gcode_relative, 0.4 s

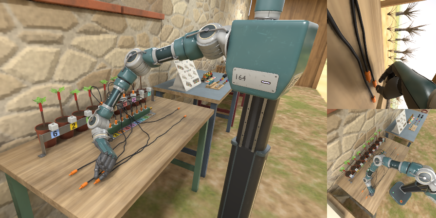R 438 -356 27, 69 27 -67, -34 94 3, 1, tips 15 35 124, 16 58 125, 6 44 74, -10 40 66, -22 39 60. Base. Camera 728 226 558, -68 -63 -37, -69 72 6

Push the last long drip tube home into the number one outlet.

G91 G1 X-4.0 Y-3.7 Z34.3 A1.9 B-4.1 C-0.1 S10.8
M100 (thumb) -0.3 0.1 0.0
M100 (index) 0.0 1.1 0.0
